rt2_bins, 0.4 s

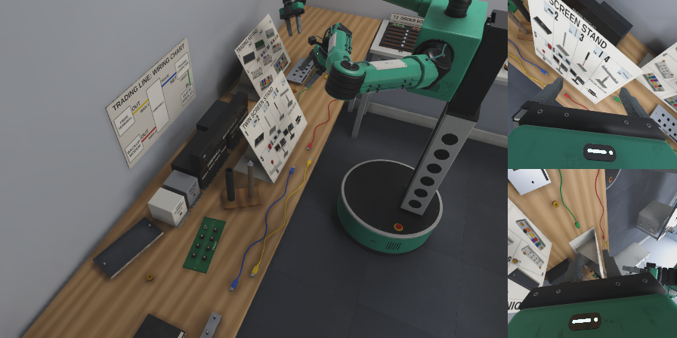R 690 -26 324, -43 48 -76, -87 1 49, 40. L 515 283 319, 47 30 -83, 55 -84 1, 110. Base. Camera 116 1526 1192, 30 -59 -75, -89 -45 -1

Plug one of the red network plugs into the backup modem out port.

0 128 129 128 128 128 128 162 128 129 128 128 128 128 0 125 199 129
